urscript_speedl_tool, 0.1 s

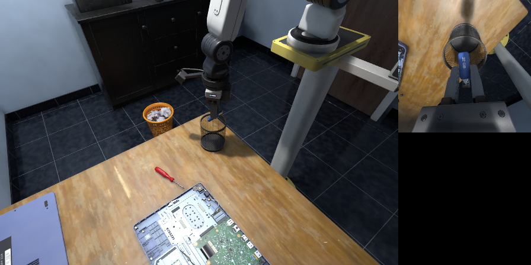R 35 412 479, 0 100 0, 24 0 97, 17. Camera 551, -2 72 69, 100 2 0

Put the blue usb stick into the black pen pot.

speedl(in_tool([0.002, 0.001, 0.162, 0.00, 0.00, 0.00]), a=5)
rq_move(255)
